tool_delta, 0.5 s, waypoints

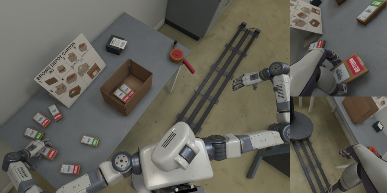R 631 993 488, 17 98 -1, -98 17 6, 96, tips 15 -12 123, 21 106 124, 4 107 125, -12 107 122, -28 104 102. L -570 1175 144, -2 100 -5, -41 -6 -91, 56, tips 15 -10 125, 23 -81 125, 6 -81 125, -10 -40 63, -21 -39 56. Base. Camera 1227, 3 92 40, 100 -3 0

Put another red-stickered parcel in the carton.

R500500500t500500500i500500501m500500500r500500500l499500500 L500501477500500500485t500486499i499509499m500508499r500500495l500499497 B500500500
